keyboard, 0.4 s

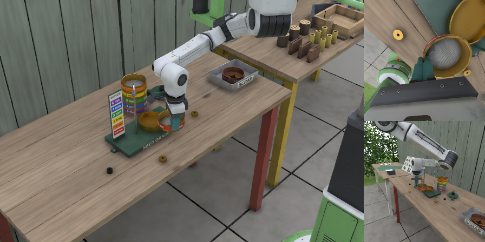R -10 1102 1380, 0 100 -1, -28 0 96, 4. Base. Camera 1201, 1 62 79, 100 -1 0

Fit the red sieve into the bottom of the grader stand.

> a30 r4 w38 q17 x4
